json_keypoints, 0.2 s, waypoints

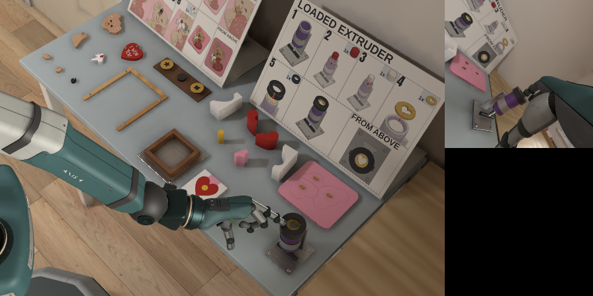R 602 -146 117, 46 -29 -84, 87 -3 49, 72, tips 15 -12 123, 13 106 123, 6 43 74. Base. Camera 383 -664 1140, 17 58 -80, 96 -27 1
{"arm": {"points": [546.6, -111.0, 217.2, 562.3, -144.4, 94.1, 642.2, -147.2, 139.4], "thumb": [14.9, -12.3, 122.6], "index": [12.9, 105.8, 123.2], "middle": [6.2, 43.4, 74.0]}, "base": [0.0, 0.0, 0.000]}

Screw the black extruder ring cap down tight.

{"arm": {"points": [561.0, -100.8, 214.1, 583.0, -133.4, 94.7, 648.6, -134.1, 130.4], "thumb": [15.0, -12.5, 123.5], "index": [15.9, 92.8, 126.2], "middle": [6.2, 43.3, 73.8]}}
